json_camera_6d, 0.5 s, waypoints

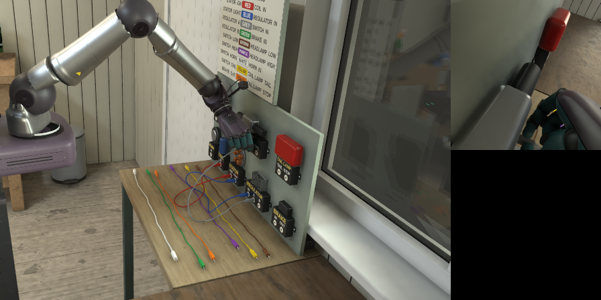R 67 1 1379, 27 82 51, 44 37 -82, 0, tips 14 36 106, 18 56 110, 7 45 63, -10 43 56, -22 42 51. Base. Camera 742, 7 -92 -39
{"arm": {"position": [0.067, 0.001, 1.379], "rotation": [0.858, -0.443, 0.260, 0.438, 0.367, -0.821], "gripper": 0.000, "thumb": [0.014, 0.036, 0.106], "index": [0.018, 0.056, 0.110], "middle": [0.007, 0.045, 0.063], "ring": [-0.010, 0.043, 0.056], "little": [-0.022, 0.042, 0.051]}, "base": [0.000, 0.000, 0.000]}

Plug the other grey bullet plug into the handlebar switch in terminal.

{"arm": {"position": [0.030, 0.082, 1.342], "rotation": [0.847, -0.462, 0.263, 0.447, 0.352, -0.822], "gripper": 0.001, "thumb": [0.018, 0.043, 0.103], "index": [0.020, 0.047, 0.104], "middle": [0.007, 0.045, 0.062], "ring": [-0.010, 0.044, 0.056], "little": [-0.021, 0.042, 0.052]}, "base": [0.001, 0.000, 0.001]}
